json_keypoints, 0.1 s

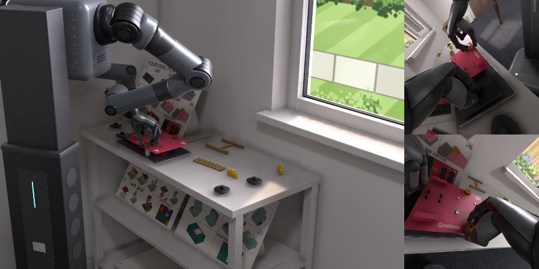R 339 -156 65, 0 -1 -100, 55 -84 1, 22, tips 16 27 123, 25 65 124, 6 65 125, -13 42 59. L 481 -47 47, 0 -1 -100, 52 86 -1, 9, tips 16 -33 123, 24 -58 125, 6 -58 125, -14 -43 56. Base. Camera -1543 -1035 849, 89 31 -34, 33 -94 0
{"right": {"points": [338.3, -155.2, 184.9, 327.1, -138.2, 64.7, 350.3, -173.4, 65.0], "thumb": [16.0, 26.5, 123.4], "index": [25.2, 65.0, 124.2], "middle": [5.6, 65.2, 124.7], "ring": [-13.4, 41.6, 58.6]}, "left": {"points": [481.6, -46.0, 167.2, 488.8, -34.4, 47.1, 474.0, -58.8, 47.3], "thumb": [16.4, -32.8, 123.1], "index": [24.5, -57.7, 124.6], "middle": [5.6, -57.9, 124.9], "ring": [-13.6, -43.0, 56.3]}, "base": [0.0, 0.0, 0.000]}

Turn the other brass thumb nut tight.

{"right": {"points": [339.6, -155.9, 185.8, 319.9, -143.1, 65.8, 359.5, -167.6, 65.7], "thumb": [16.0, 24.1, 123.3], "index": [25.1, 66.3, 124.4], "middle": [5.6, 67.2, 124.7], "ring": [-13.4, 41.6, 58.7]}, "left": {"points": [482.4, -45.2, 163.3, 487.4, -36.9, 43.2, 477.0, -54.0, 43.3], "thumb": [17.6, -50.8, 117.1], "index": [23.5, -46.7, 120.8], "middle": [5.6, -49.0, 120.9], "ring": [-13.5, -43.0, 56.4]}, "base": [0.0, -0.1, 0.000]}
